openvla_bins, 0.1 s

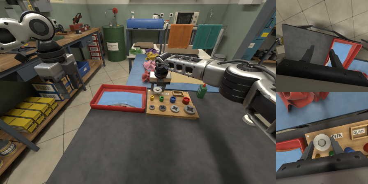R 121 -16 643, 2 62 79, 99 7 -8, 53. L -253 -6 396, 1 78 63, 10 -63 77, 50. Base. Head 0 39. Camera 438, 0 -78 -63

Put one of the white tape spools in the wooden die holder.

128 129 129 128 128 128 112 128 128 128 128 128 128 117 128 128 128 128 128
